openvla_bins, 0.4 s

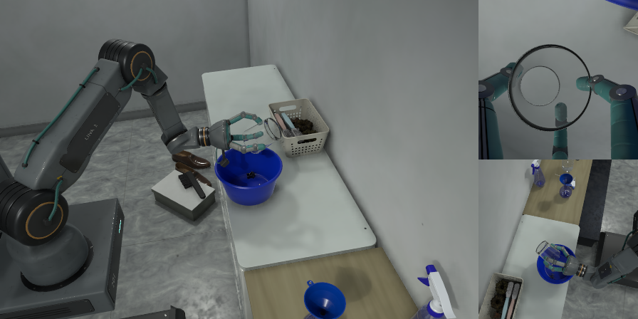R 60 -82 1119, 99 -8 -6, -2 -75 66, 67, tips 0 -60 149, 26 21 146, -24 19 145. Camera 1578, -6 -78 -62

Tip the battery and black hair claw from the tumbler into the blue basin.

131 137 121 76 128 143 93 128 128 128 128 128 128 128 128 128
